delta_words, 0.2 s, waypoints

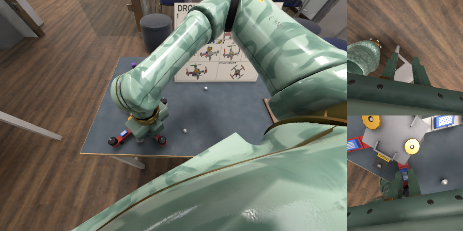R -69 379 151, 0 100 0, 69 0 72, 13. L -621 314 -10, 0 100 0, -50 0 86, 31. Base. Head -29 60. Camera 435, 0 87 50, 100 0 0

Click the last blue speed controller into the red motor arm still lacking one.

R up 1 near 1 open 12 L right 0 B500500500 E501500
